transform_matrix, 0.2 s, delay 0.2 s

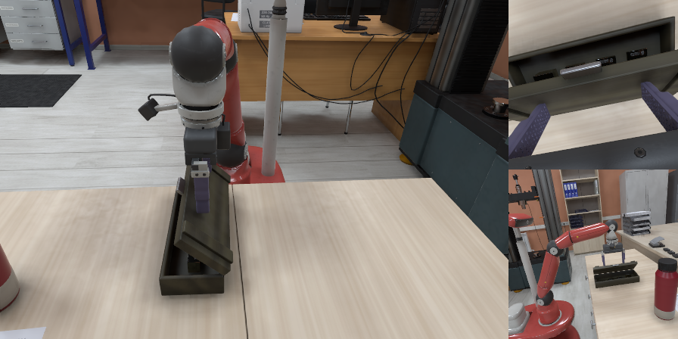R 547 -68 120, 0 0 -100, -100 4 0, 110. Camera 1061 -51 480, -83 11 -54, 11 99 4
matrix: -0.035 -0.999 0.000 0.547 -0.999 0.035 0.000 -0.068 0.000 0.000 -1.000 0.120; gripper: 0.110

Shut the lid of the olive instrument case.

matrix: -0.035 -0.999 0.001 0.546 -0.999 0.035 -0.002 -0.101 0.002 -0.001 -1.000 0.077
